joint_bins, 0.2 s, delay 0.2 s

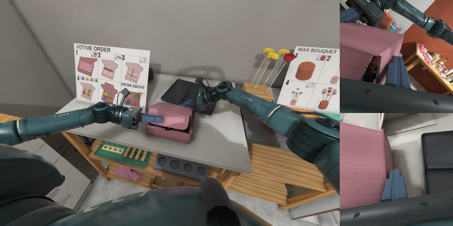R joints 74 6 -88 44 -48 53 -77, 587 95 54, -2 81 -58, 100 2 0, 0. L joints 34 70 -57 111 -18 38 -74, 415 148 123, 23 -97 -12, -84 -26 48, 0. Torso joints 395. Base. Head 16 44. Camera 108 22 477, 69 19 -70, 27 -96 0

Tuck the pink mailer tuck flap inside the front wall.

128 128 128 128 128 128 128 0 110 119 142 121 132 133 86 0 128 128 128 128 128 128
